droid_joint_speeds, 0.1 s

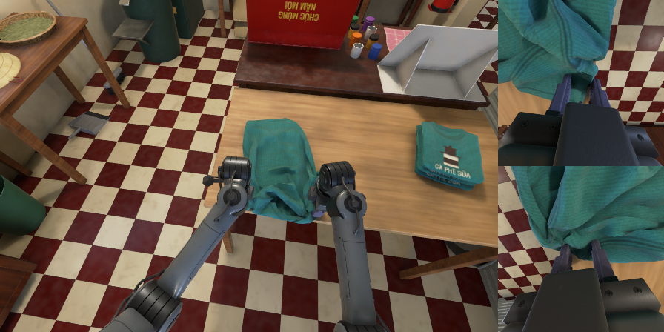R joints 23 -5 -4 81 -13 -104 -72, 552 -169 797, 0 -1 -100, 100 0 0, 34. L joints 25 -4 -26 78 30 -104 -103, 537 85 795, 0 0 -100, -98 17 0, 32. Torso joints 406. Base. Head 8 58. Camera 229 10 1525, 53 7 -85, 14 -99 0

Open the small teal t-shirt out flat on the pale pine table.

[0.01, 0.00, 0.00, 0.00, 0.00, 0.00, 0.00, 0.63, 0.01, -0.02, 0.02, -0.02, -0.01, -0.02, -0.01, 0.66, 0.000, 0.000, 0.000, 0.00, 0.00, 0.00]
